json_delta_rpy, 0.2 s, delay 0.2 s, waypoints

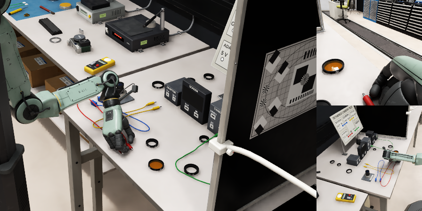R 256 -382 1, -6 -49 -87, -99 11 1, 15, tips 22 32 128, 23 80 130, 8 52 89, -13 49 80. Base. Camera -1091 -648 1098, 83 10 -55, 15 -99 5

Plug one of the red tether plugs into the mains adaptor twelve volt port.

{"arm": {"position": {"x": -0.4, "y": 0.3, "z": -4.1}, "rotation": {"roll": -0.4, "pitch": -0.5, "yaw": 0.0}, "grip": 0.07, "thumb": {"thumb_x": 0.0, "thumb_y": 5.0, "thumb_z": 0.0}, "index": {"index_x": 0.1, "index_y": -4.9, "index_z": -0.1}, "middle": {"middle_x": 0.2, "middle_y": 0.3, "middle_z": 0.2}, "ring": {"ring_x": 0.0, "ring_y": 0.1, "ring_z": -0.8}}, "base": {"forward": -0.2, "left": 0.0, "turn_left": 0.0}}
